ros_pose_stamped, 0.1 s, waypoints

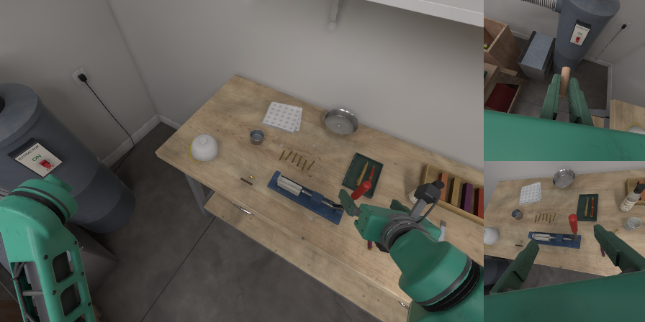R 453 -297 1161, 72 -19 -67, -26 -97 0, 104. L 486 465 1152, 38 66 -64, 87 -50 0, 16. Base. Camera 270 -2 1625, 54 -2 -84, -3 -100 0
right_pose: {position: {x: 0.4526, y: -0.2969, z: 1.1607}, orientation: {x: 0.906, y: -0.119, z: 0.402, w: 0.052}}
right_gripper: {position: 0.1040}
left_pose: {position: {x: 0.4857, y: 0.4646, z: 1.1520}, orientation: {x: -0.784, y: -0.453, z: -0.367, w: 0.212}}
left_gripper: {position: 0.0155}
base: {forward: 0.0000, left: 0.0000, turn_left: 0.000}

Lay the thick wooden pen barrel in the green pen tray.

right_pose: {position: {x: 0.4532, y: -0.2959, z: 1.1609}, orientation: {x: 0.907, y: -0.119, z: 0.401, w: 0.054}}
left_pose: {position: {x: 0.4861, y: 0.4650, z: 1.1526}, orientation: {x: -0.785, y: -0.453, z: -0.367, w: 0.211}}
left_gripper: {position: 0.0076}
base: {forward: 0.0004, left: 0.0005, turn_left: -0.002}
